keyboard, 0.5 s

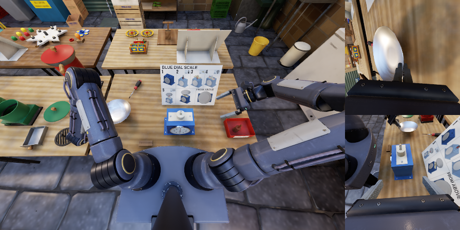R 260 525 330, -72 70 0, -1 0 100, 110. L -427 717 324, 20 70 68, -20 71 -67, 3. Base. Head 0 62. Camera 787, 0 88 47, 100 0 0

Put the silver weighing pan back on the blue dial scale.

L> d53 r31 s2 e8 x2
